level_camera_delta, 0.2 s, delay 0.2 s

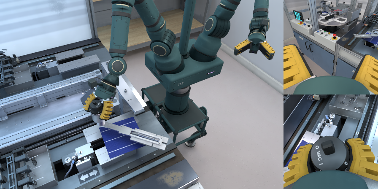R -172 648 540, -41 65 -64, -84 0 54, 54. L 453 515 738, -40 20 -89, -89 14 43, 87. Camera 813, 0 71 70, 100 -1 0

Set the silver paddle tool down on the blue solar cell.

R500505500499500500490 L500500500500500500501
